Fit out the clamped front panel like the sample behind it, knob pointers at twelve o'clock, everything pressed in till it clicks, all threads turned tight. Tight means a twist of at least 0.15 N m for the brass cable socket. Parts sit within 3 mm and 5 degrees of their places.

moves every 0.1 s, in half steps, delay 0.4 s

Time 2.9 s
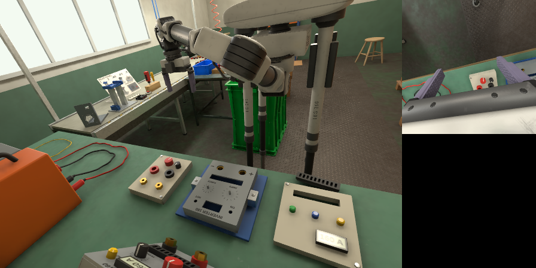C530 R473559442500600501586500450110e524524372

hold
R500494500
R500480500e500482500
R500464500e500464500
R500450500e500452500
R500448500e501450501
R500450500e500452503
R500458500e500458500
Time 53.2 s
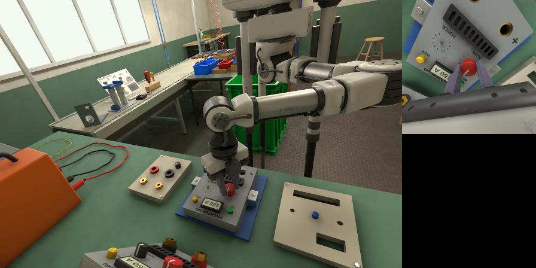C530 R505603343500600500590500544031e594546354

R500520500
R500524500
R500524500
hold
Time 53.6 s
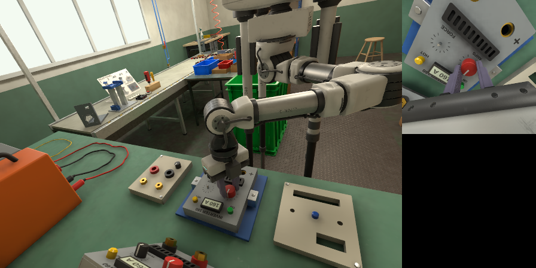C530 R505604343499600500590501544031e594547354

hold
R500516500
R500508500
R500502500
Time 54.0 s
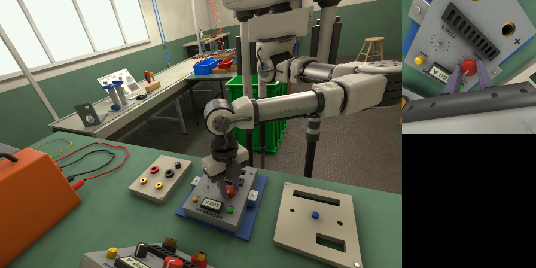C530 R505605343499600500590501544031e594547354

R500498500
hold
hold
hold
R500498500500502500511
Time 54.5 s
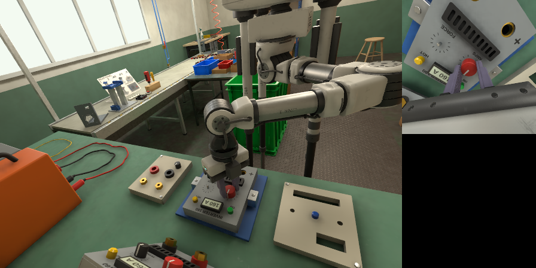C530 R505605343499600500590501544031e594547354

hold
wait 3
R500500500
hold
hold
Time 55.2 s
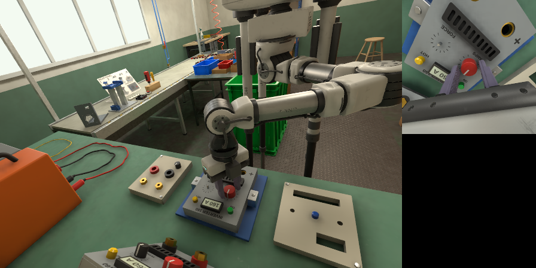C530 R505604343499600500590501544042e594547354

R499484501
R493468507500498500500
R472464529500490500500
R449474551500478500500
R433486566501456499500
R430494569501436501500
R430498569501422501500
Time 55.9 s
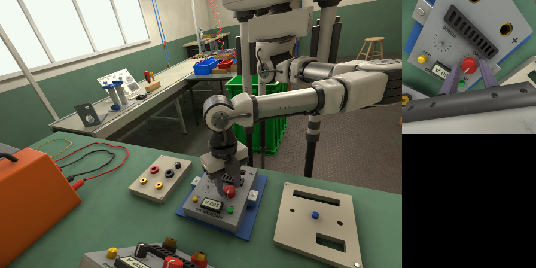C530 R505601344499600500590501544042e594545354

R430500569500418500500e426496490
R430500569500416500500e419490495
R430500569500416500500e422490497
R432500568501416501500
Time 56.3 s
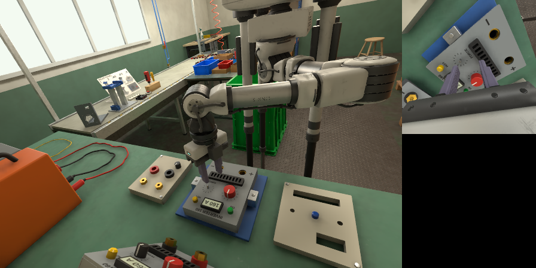C530 R491598357499600500570500571042e579541351

R432500568500420500500
R434504565500436500500
R442504558500456500500
R458510541501478501500
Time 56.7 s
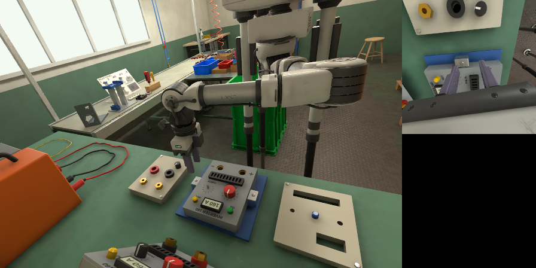C530 R479598369500600500527500596042e567540351

R475514526
R488512511499498501500
R496504504
hold
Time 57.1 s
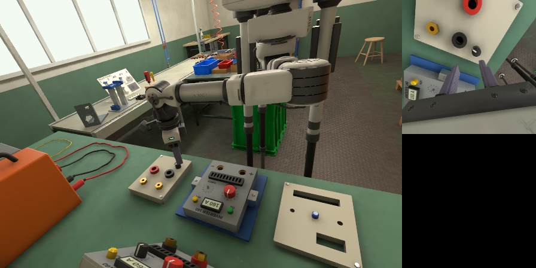C530 R465598383500600501480499598042e548538353

hold
hold
R500512500
R500524500
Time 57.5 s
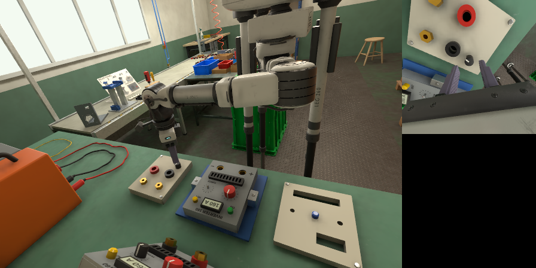C530 R463600386500600500478500598042e546538353

R500534500
R500536500
R500530500
R500522500
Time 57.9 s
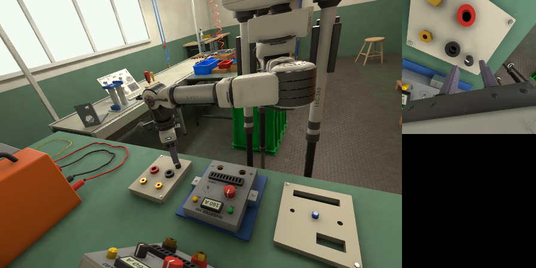C530 R463601386500600500478500598042e546538353

R500512500
hold
hold
hold
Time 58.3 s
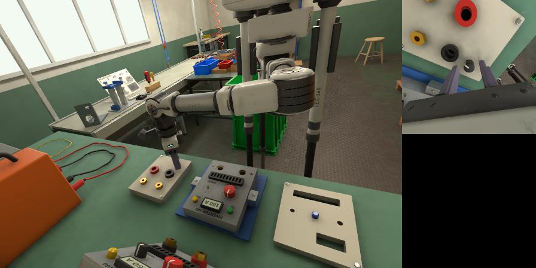C530 R463608385500600500478500598042e546542353

R500500500501500499460
R500500500501500499460
R500500500500500500460
hold
R500500500500500500464
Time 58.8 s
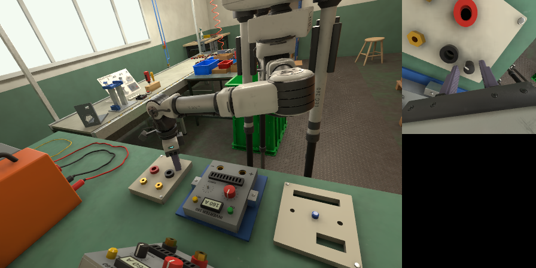C530 R463609385500600500478500598042e546542353

hold
hold
hold
hold
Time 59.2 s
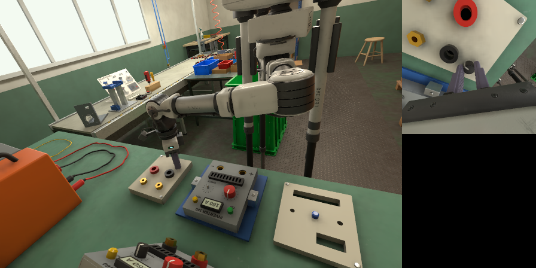C530 R463609385500600500478500598021e546542353

hold
R501480499
R505460494
R520440475500498500500
R540438452500494500500
R557452430500486500500
R567474415500480500500
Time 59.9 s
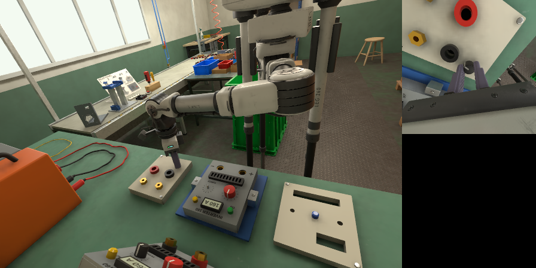C530 R463605385500600501479499598021e546540353

R573492407500478500500
R573500407500478500500e591510498
R567504415500480500500
R558508426500484500500
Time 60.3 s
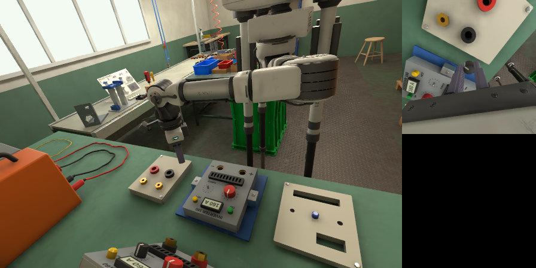C530 R473596373500600501470499596021e560536351

R542514447
R525518469
R511514488
hold
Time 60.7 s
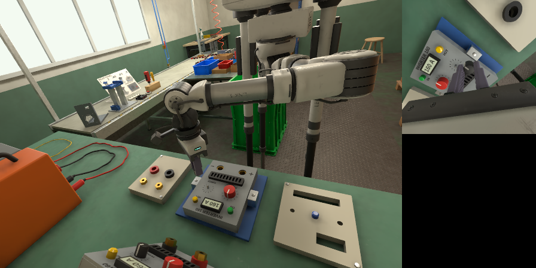C530 R487596356499600501458499591021e577537351

hold
R500500500
hold
R500504500
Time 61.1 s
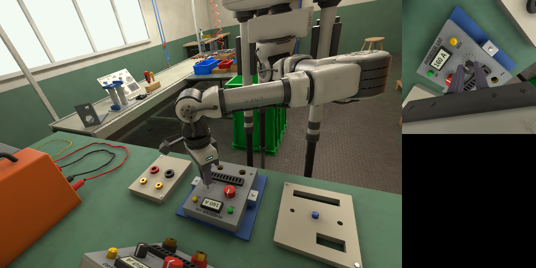C530 R490599351499600501457499590021e580539352

R500508500500498500500
R500512500
R500514500
R500514500
R500514500
R500510500
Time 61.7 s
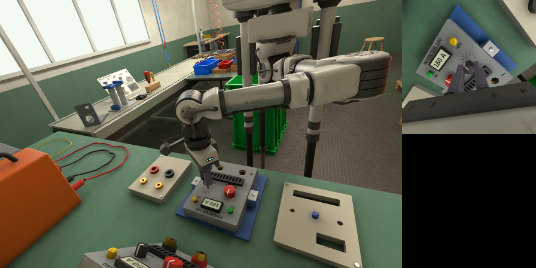C530 R490600351499600501456499590021e580539352

R499506501
R500502500
hold
hold
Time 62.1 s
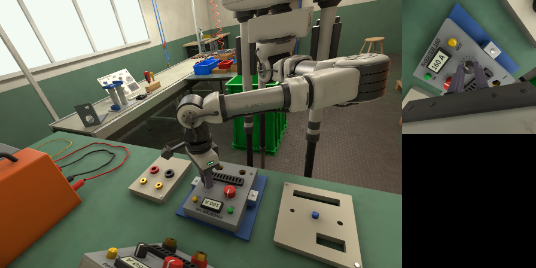C530 R490603351499600501456499590021e580541351

R500506500
R500512500
R500518500
R500516500
R500520500
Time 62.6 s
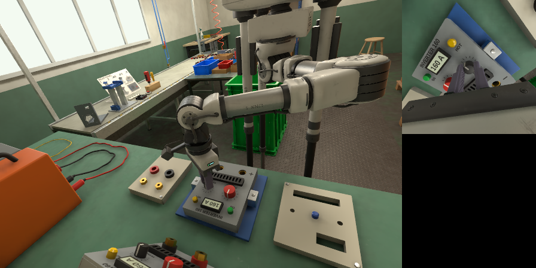C530 R490603351499600501456499590021e580541351

R500524500
R500524500
R500524500501500499500
hold
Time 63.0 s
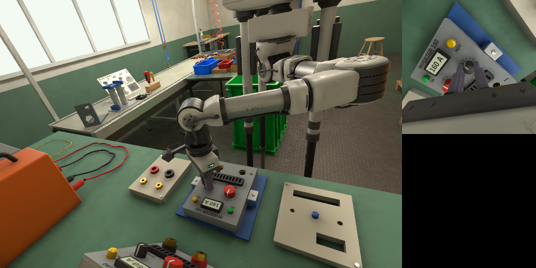C530 R490604351499600500456499590021e580541351

hold
R500516500
R500508500
R500502500
R500498500
hold
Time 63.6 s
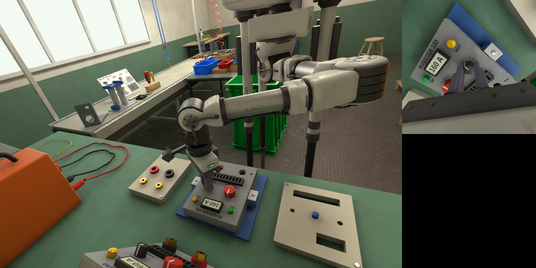C530 R490605351499600500456499590021e580542351

R500496500
hold
hold
R500496500500500500511
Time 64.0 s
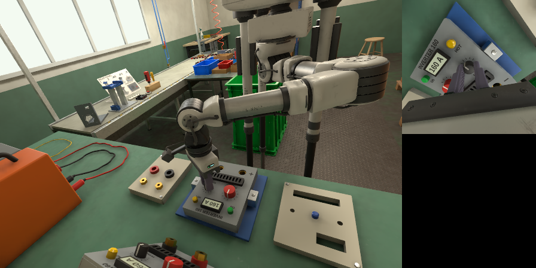C530 R490605351499600501456499590021e580541351

hold
hold
hold
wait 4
R499486501
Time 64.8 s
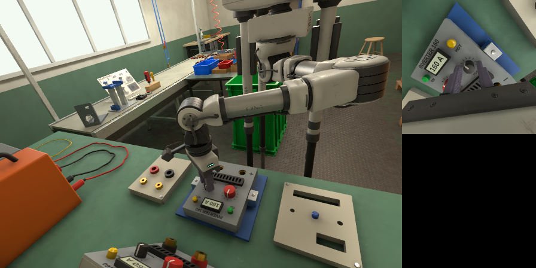C530 R490604351499600501456499590032e580541351

R492470506500500500519
R469466520500498500500
R443476540500492500500
R422486551500482500500
R417494554500472500500
R417498557500466500500
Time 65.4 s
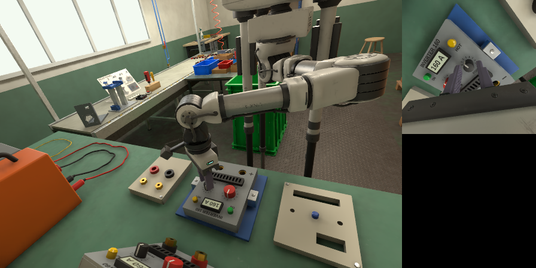C530 R489600352499600501456499590032e577539351

R417500557500466500500
R415500556500466500500
R415502556500464500500
R415502556500464500500e412504521
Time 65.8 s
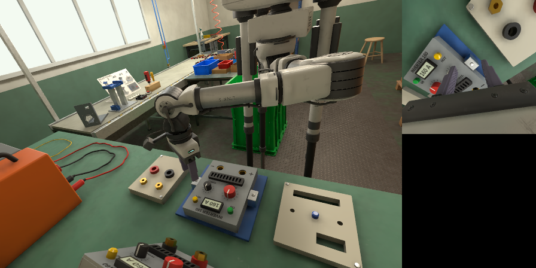C530 R476598361500600501446499584051e565537351

R418502556500468500500e414506525
R425504551500476500500
R434510543500484500500
R455516529
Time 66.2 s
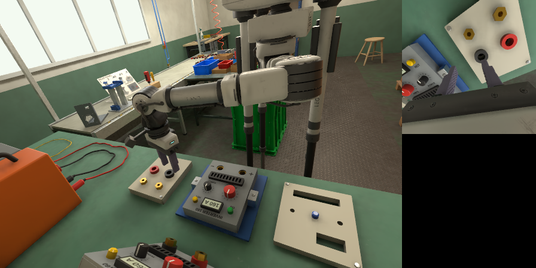C530 R459598372500600501427500569051e546536354

R474520517
R492516506
R497506503
hold
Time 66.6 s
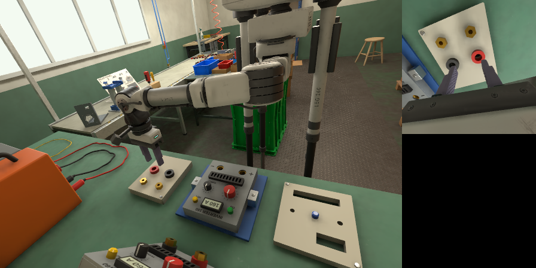C530 R444599382501600501416500554051e530537359

hold
hold
R500512500
R500524500
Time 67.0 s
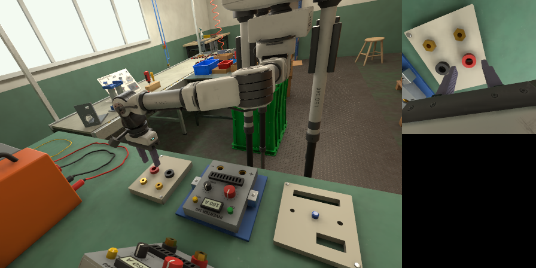C530 R441602385501600501416500554051e526538360

R500534500
R501534499
R500528500
R500520500
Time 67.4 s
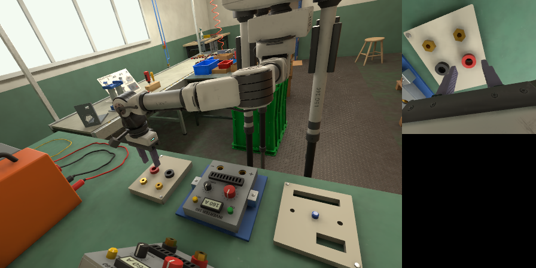C530 R440604385500600501416500554051e526539360

R500510500
hold
hold
R500500500499498501460
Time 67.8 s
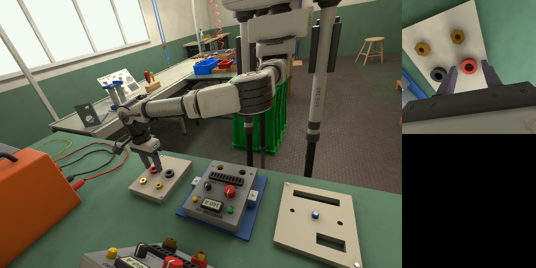C530 R440609385500600501416500554051e526542360

R500500500499498501460
R500500500500500500460
hold
hold
hold
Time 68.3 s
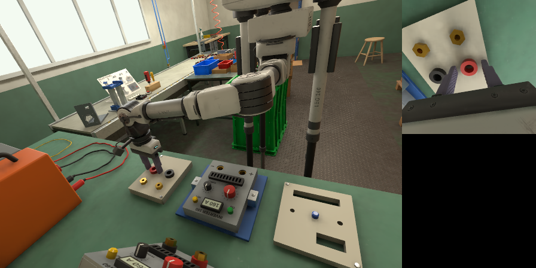C530 R441610385500600501415500553051e526542360

hold
R500500500500500500460
R500500500500500500490
R500500500500500500490
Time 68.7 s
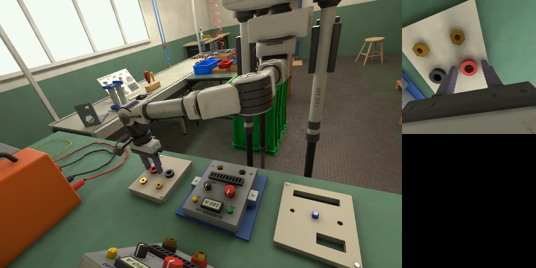C530 R440610385500600501415500553051e526542360

R500500500500500500490
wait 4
R500484500
R504464498
R522442493
R545436489
R571446480499500501500
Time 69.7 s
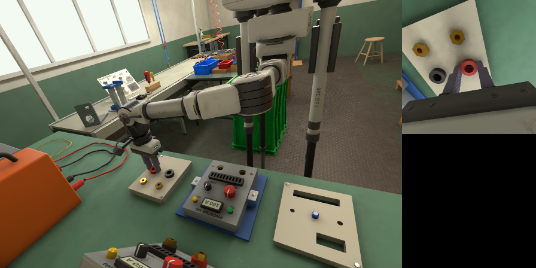C530 R441610385500600501415500553033e526542360

R591466476499500501500
R603486472496500502500
R606496471496500502500e611496475
R609500471496500502500
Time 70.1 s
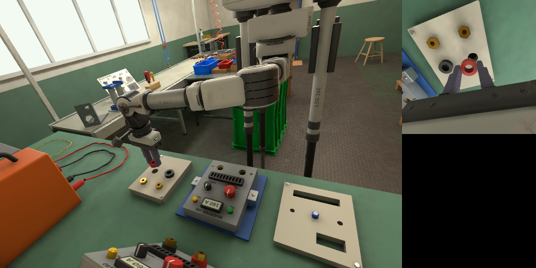C530 R445600383500600501415500553033e531537359

R606502471496500502500
R606500471496500502500
R606500471495500503500
R606500471495500503500
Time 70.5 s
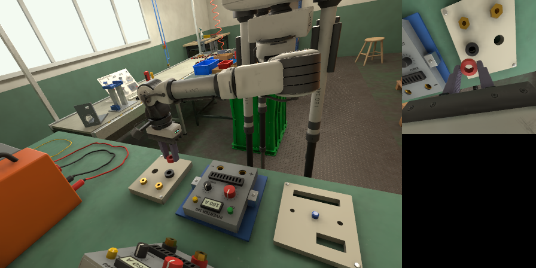C530 R464596378498600498416499554033e551533353

R606502471496500502500
R606502471496500502500
R603506472
R592512475497500500500
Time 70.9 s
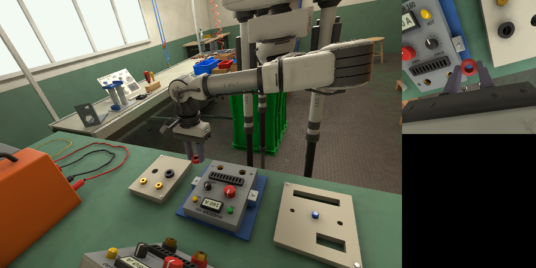C530 R488596372495600494416499554033e580532353

R577522480e583522534
R550528489
R525530493500498500500
R507520498
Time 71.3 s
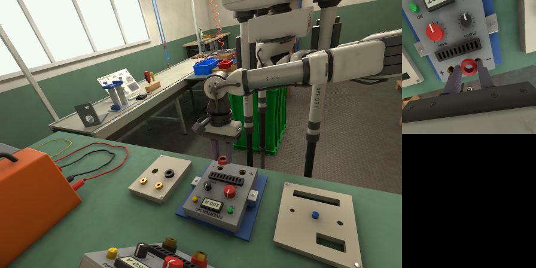C530 R507596367493599491416499554033e599532358

hold
hold
R500500500
hold
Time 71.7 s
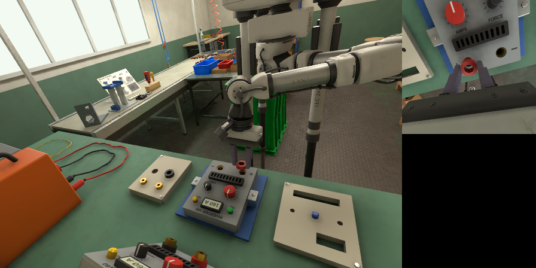C530 R518601364493599491415499553033e611536363

R499504499
R497508497
R497512497499500501500
R500512497
R501510501
R502506504
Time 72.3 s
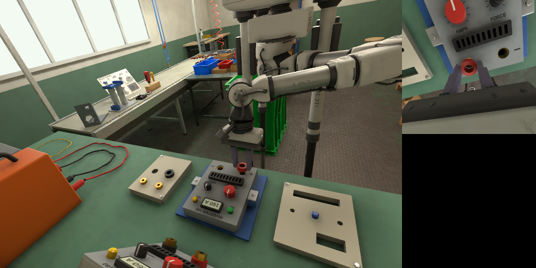C530 R518602364493599490415499553033e611537363

R502504504505500497500
R501502501512500492500
R501504501515500489500
R500504500514500491500
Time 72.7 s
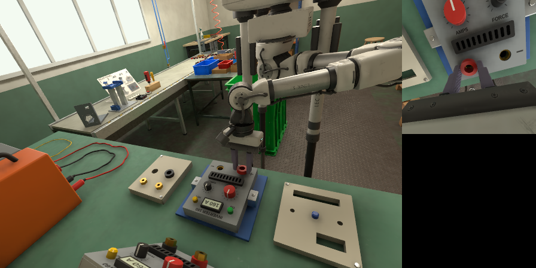C530 R518605364493599490415499553033e611538362

R500504500508500494500
R500504500
hold
hold
